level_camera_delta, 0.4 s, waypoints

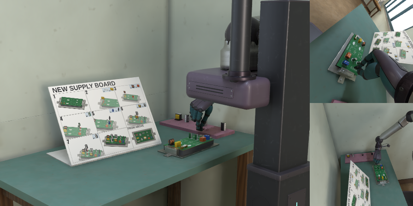R 185 439 1709, -16 98 15, -75 -2 -66, 0, tips 15 37 124, 16 55 126, 7 44 69, -10 40 61, -22 40 56. Base. Camera 513, 0 20 98, 100 0 0

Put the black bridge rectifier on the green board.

R497519497500492500500t501504499i501496499m500500500r500500500l500500500 B500500500
